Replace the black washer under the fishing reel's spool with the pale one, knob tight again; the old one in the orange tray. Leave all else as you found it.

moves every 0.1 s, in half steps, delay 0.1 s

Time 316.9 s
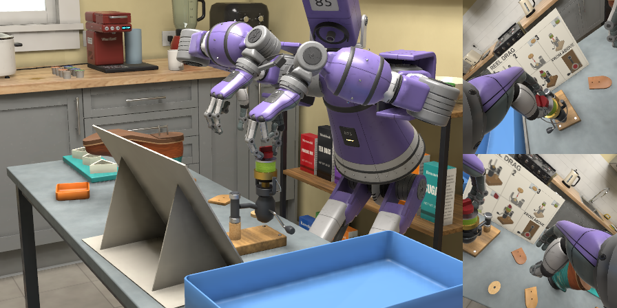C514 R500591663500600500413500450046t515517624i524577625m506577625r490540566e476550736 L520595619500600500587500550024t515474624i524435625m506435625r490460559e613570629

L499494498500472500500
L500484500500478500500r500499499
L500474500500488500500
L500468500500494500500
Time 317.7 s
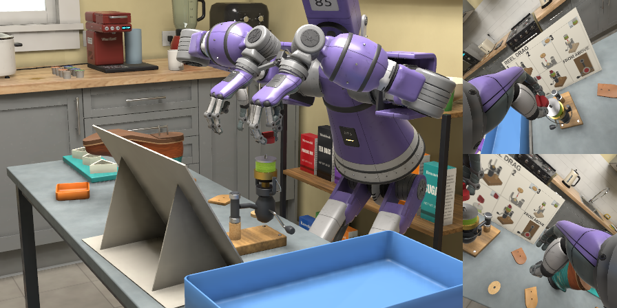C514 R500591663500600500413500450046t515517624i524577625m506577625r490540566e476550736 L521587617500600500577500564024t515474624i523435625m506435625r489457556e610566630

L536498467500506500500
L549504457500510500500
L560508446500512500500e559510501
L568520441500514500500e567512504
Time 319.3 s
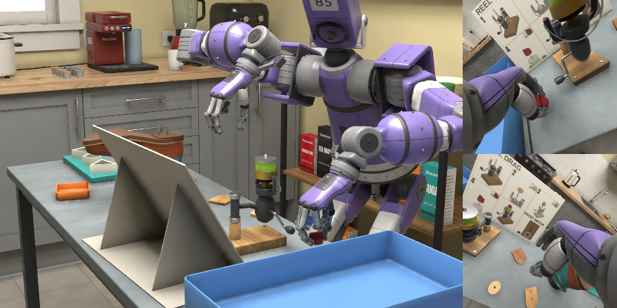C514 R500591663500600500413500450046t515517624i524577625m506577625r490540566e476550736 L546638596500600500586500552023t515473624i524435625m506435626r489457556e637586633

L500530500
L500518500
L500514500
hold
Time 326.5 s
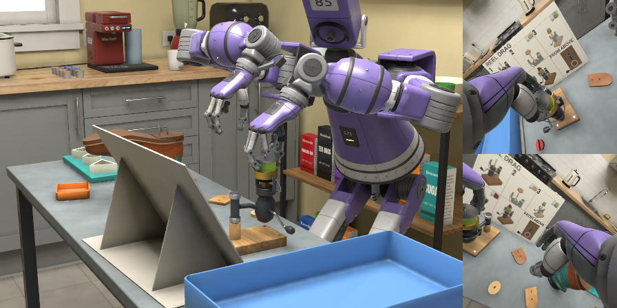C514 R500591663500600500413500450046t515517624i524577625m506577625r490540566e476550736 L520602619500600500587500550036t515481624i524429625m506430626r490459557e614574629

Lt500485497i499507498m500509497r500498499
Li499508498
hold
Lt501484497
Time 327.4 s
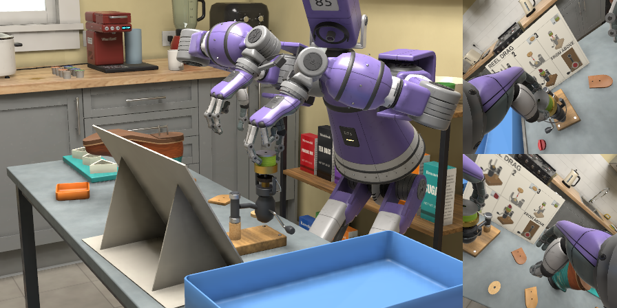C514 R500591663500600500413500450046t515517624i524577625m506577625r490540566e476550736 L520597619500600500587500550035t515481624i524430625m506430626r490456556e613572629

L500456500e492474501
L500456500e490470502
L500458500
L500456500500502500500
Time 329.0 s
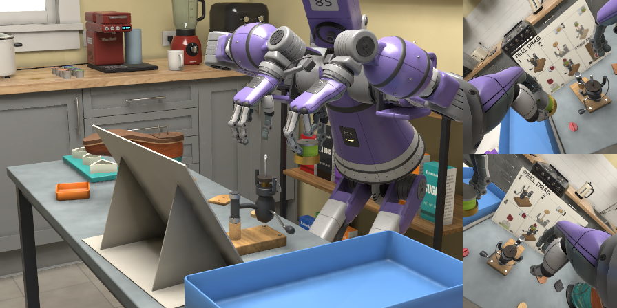C514 R515590630500600501419501441046t515517624i524577625m506577625r490540566e498550710 L541587589500600500587500549035t514481624i524430625m506430626r490456556e624568630

R520508455498496501500 L533518456
R511510474 L521510472
R504504490498498501500 L508504488
R501500497
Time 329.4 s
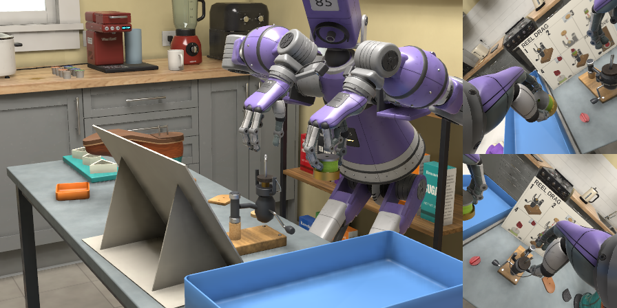C514 R520591619500600501421500438046t515517624i524577625m506577625r490540566e508552703 L549591579500600500587500549035t514481624i524430625m506430626r490456556e626570630

hold
hold
R500514500
R500528500
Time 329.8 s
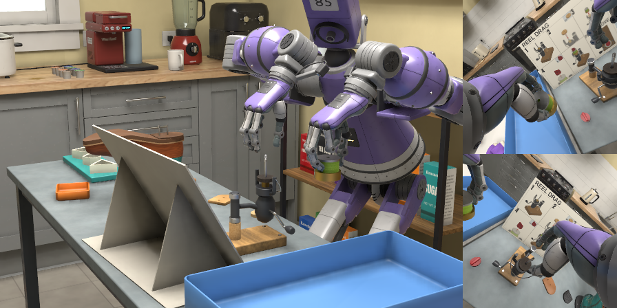C514 R520591619500600500422500438046t515517624i524577625m506577625r490540566e508552703 L549591579500600500587500549035t514481624i524430625m506430626r490456556e626570630

R499536498
R499538498
R500538500
R500538500
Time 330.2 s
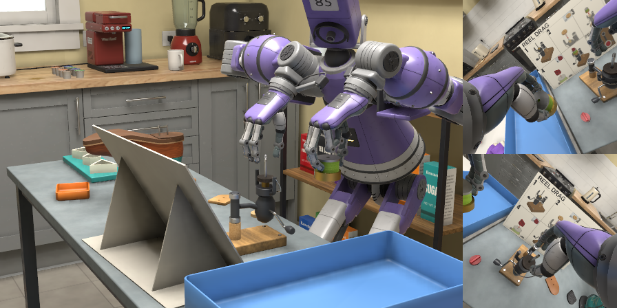C514 R520598619500600500422500438046t515517624i524577625m506577625r490540566e507555703 L549591579500600500587500549035t514481624i524430625m506430626r490456556e626570630

R500536500
R500534500
R500528500
R500522500
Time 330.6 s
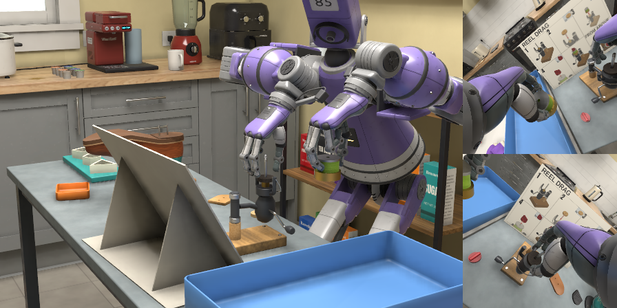C514 R520606619500600500422500438046t515517624i524577625m506577625r490540566e506559702 L549591579500600500587500549035t514481624i524430625m506430626r490456556e626570630

R498512501
hold
hold
hold
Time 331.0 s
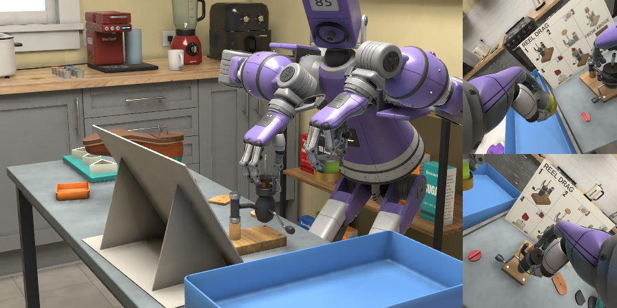C514 R520609619500600500422500438046t515517624i524577625m506577625r490540566e505561702 L549591579500600500587500549035t514481624i524430625m506430626r490456556e626570630

Rt500505500i500495500m500495500
hold
Rt500505500i500495500m500495500
Rt500504500i500495500m500495500
Ri500495500m500495500
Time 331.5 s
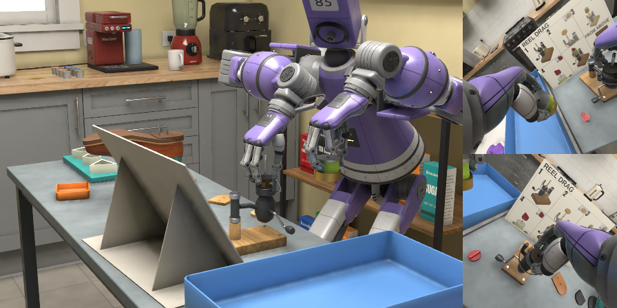C514 R520609619500600500422500438036t515522624i524572625m506572625r490540566e505561702 L549591579500600500587500549035t514481624i524430625m506430626r490456556e626570630

Rt500503500i500495500m500495500
Rt500498500i500499500m500495500
Rt500503499i500498499m500499499
Rt500508499i500497499m500498499r500500498
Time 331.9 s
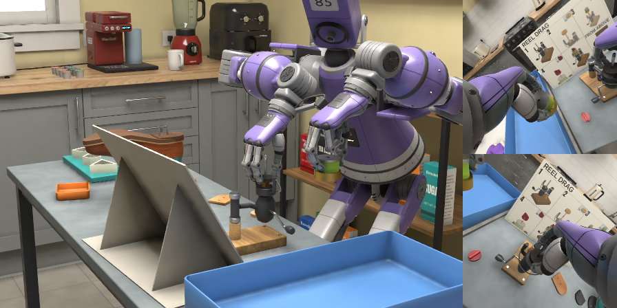C514 R520609619500600500422500438032t515521624i524569626m506567626r490540566e505561702 L549591579500600500587500549035t514481624i524430625m506430626r490456556e626570630

Rt501512498i499496499r500500497
Rt500509498
Rt501508499i499495499m500496499r500500497
Rr500500497
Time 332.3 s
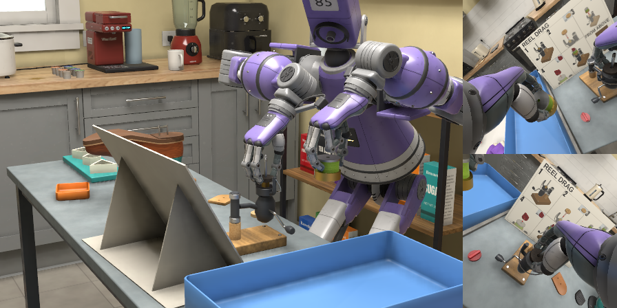C514 R520609619500600500422500438030t515524624i523569625m506568625r490540563e505561702 L549591579500600500587500549035t514481624i524430625m506430626r490456556e626570630

Rt501508499
Rt501509498r500500497
R500492500
R500474500r500501497
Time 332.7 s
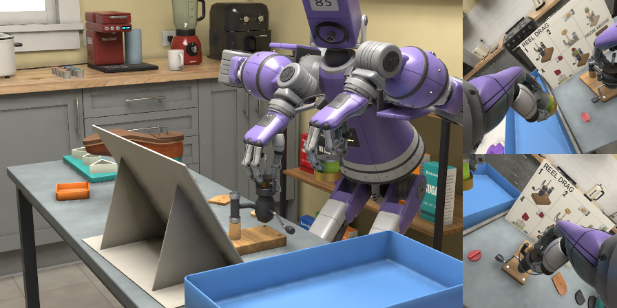C514 R520609619500600500422500438030t515523624i524569625m506568625r490540560e505561702 L549591579500600500587500549035t514481624i524430625m506430626r490456556e626570630

R500460500t500510498i500494499
R503454501r500501498
R502452499r500501498
R500450500t501510498i499494499m500495498
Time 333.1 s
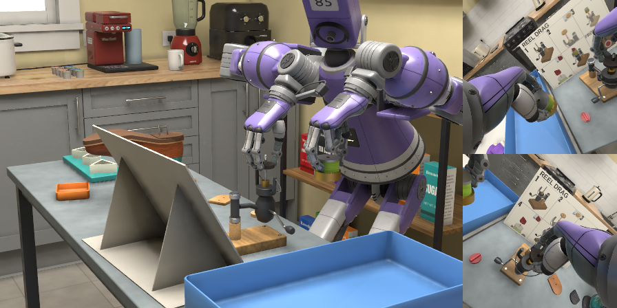C514 R520600619500600500422500438030t515524624i524569625m506568625r490541557e506557703 L549591579500600500587500549035t514481624i524430625m506430626r490456556e626570630

R500450500r500501499
R500450500r500501500
R496450502t502511498r500501500
R492452506
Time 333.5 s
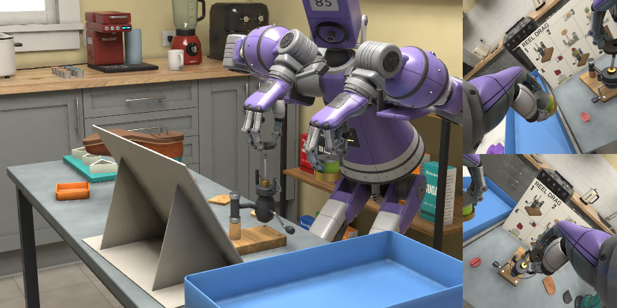C514 R520589619500600500422500438029t515524624i524568626m506568625r490543556e508551703 L549591579500600500587500549035t514481624i524430625m506430626r490456556e626570630

R478460516
R462480527
R442494538500502500500
R427500548
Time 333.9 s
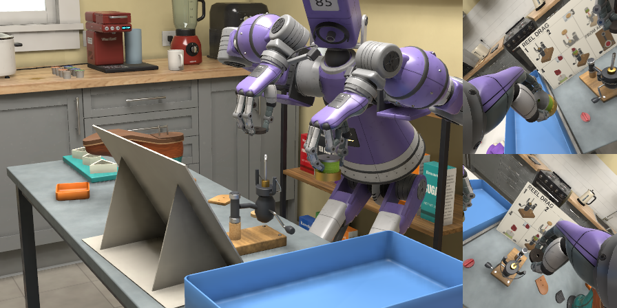C514 R514583623500600500422499438029t516524624i524568626m506567625r490543556e505547706 L549591579500600500587500549035t514481624i524430625m506430626r490456556e626570630

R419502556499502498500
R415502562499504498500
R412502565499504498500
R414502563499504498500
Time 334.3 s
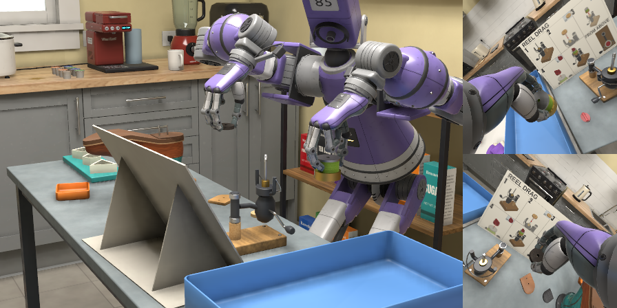C514 R496583636500600499420499440029t516524624i524569626m506567625r490543556e489548719 L549591579500600500587500549035t514481624i524430625m506430626r490456556e626570630

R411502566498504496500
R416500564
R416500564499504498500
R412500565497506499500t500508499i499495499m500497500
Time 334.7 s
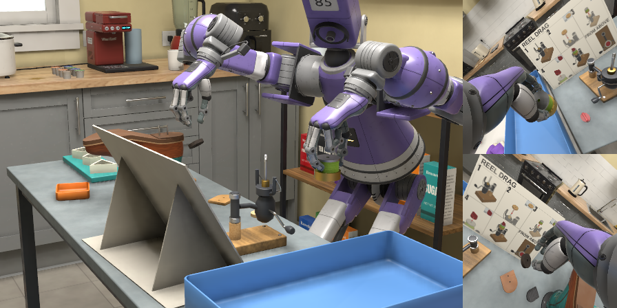C514 R477583650502600497419500442017t516532623i523564625m506564623r490543556e476550735 L549591579500600500587500549035t514481624i524430625m506430626r490456556e626570630

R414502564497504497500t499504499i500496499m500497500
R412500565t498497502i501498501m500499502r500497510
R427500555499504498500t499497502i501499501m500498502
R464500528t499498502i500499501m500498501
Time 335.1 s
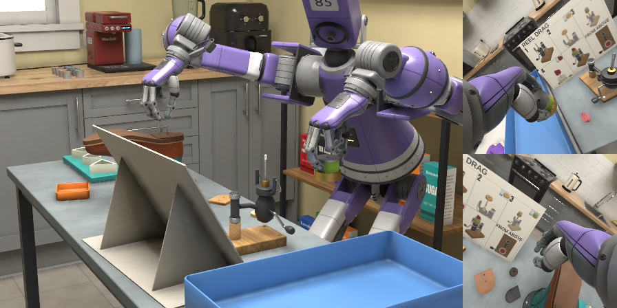C514 R458583664503600495417500444012t515534623i524561625m506561625r490541561e469554752 L549591579500600500587500549035t514481624i524430625m506430626r490456556e626570630

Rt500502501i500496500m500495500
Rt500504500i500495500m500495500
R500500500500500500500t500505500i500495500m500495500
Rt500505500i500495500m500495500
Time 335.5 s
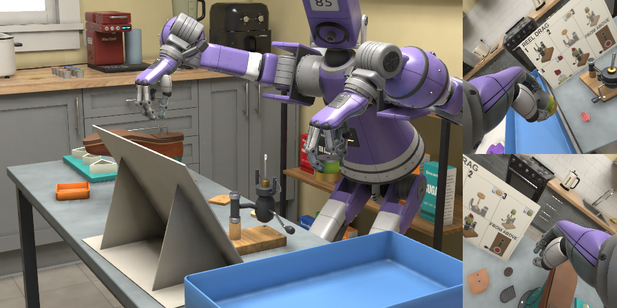C514 R455583666504600495416500445006t515535624i524557625m506557625r490540566e468555755 L549591579500600500587500549035t514481624i524430625m506430626r490456556e626570630

Rt500504500i500495500m500495500
Ri500498500
Rt499492502i501510503m500494496
Rt499474503i499531504m499487479
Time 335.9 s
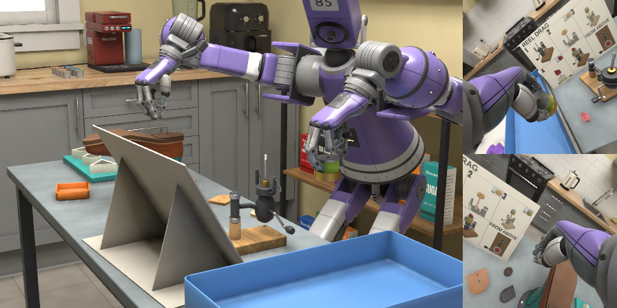C514 R455583666504600495417500445000t515540624i524552626m506551625r490540566e468555755 L549591579500600500587500549035t514481624i524430625m506430626r490456556e626570630

Rt500458501i497543501m500488461
Rt501462498i491541495m500497458
Rt501470495i492523495m501505470
Ri494512496
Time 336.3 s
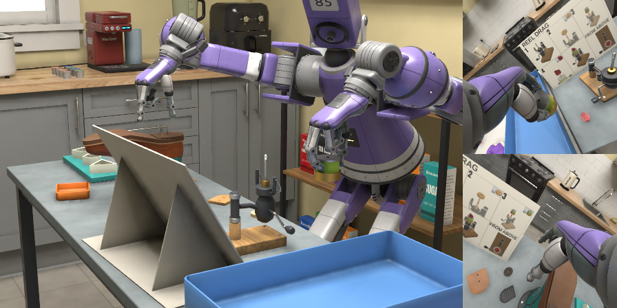C514 R455583666504600495417500445055t515499626i519598626m506540582r490540566e468555755 L549591579500600500587500549035t514481624i524430625m506430626r490456556e626570630

hold
hold
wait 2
R500502500t500503501i500498501
R501518497503508501500t500512502i500488502
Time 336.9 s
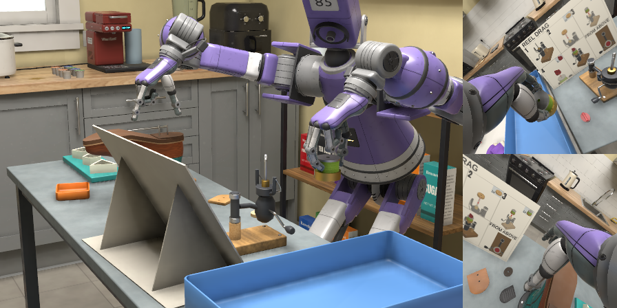C514 R455583666504600495417500445072t515487623i515605624m506544574r490540566e468555755 L549591579500600500587500549035t514481624i524430625m506430626r490456556e626570630

R502538495505516502500t500516501i500483498
R505558491507524506500t500515497
R506570489509528507500t500511492i500490490
R506580489511532506500t500512484i501490484
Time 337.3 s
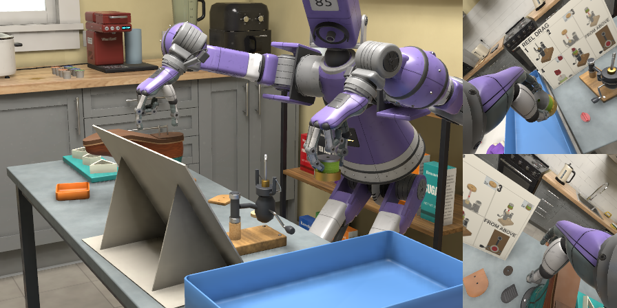C514 R455589665502600497412501452051t515500624i515590624m506544574r490540566e468557752 L549591579500600500587500549035t514481624i524430625m506430626r490456556e626570630

R505582487512532503500t501511493i500494498
R505582487512532503500t500513498i501488497m500500498r500500498
R504580490512532503500t500501495i500499495m501500500r500500501
R504580490512532503500t499503497i500495496m500500499r500500499
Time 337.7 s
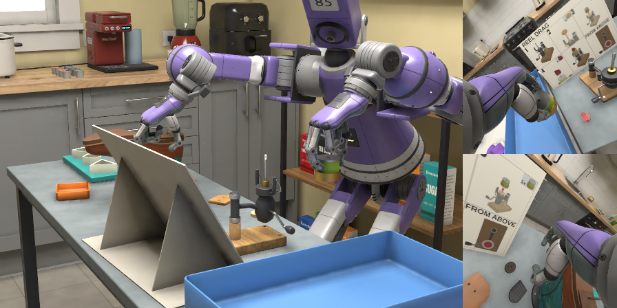C514 R457609663499600507403500477029t516517614i515579616m506544574r490540565e471562740 L549591579500600500587500549035t514481624i524430625m506430626r490456556e626570630

R504578490510530502500t500510495i501491497m500500498r500501498
R505578491509524501500t500497497i500503498m500500501r500500501
R501570493506516500500t500501500i500499497m501500500r501500500
R500566496504512500500t500492498i499509497m500500502r500500502
